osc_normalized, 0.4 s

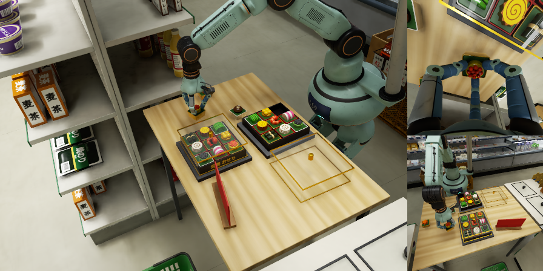R 570 -94 98, 1 0 -100, 100 -8 1, 32, tips 0 -24 146, 21 12 146, -20 12 146. Base. Camera 914 929 927, -25 -70 -67, -91 41 -10

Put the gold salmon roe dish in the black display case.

[-0.506, 0.212, 0.249, 0.001, -0.002, -0.106, 0.77, 0.000, 0.010, -0.006, -0.009, -0.006, -0.006, 0.009, -0.009, -0.012, 0.000, 0.000, 0.000]
